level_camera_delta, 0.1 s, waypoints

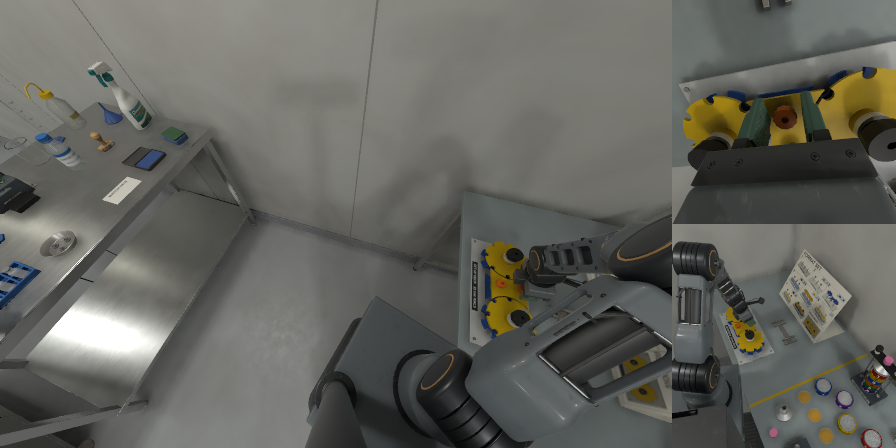R 565 665 176, 32 94 -11, -32 0 -95, 40. Base. Camera 1600, 0 86 52, 100 0 0

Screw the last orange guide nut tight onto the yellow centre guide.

R500500500502500506500 B500500500
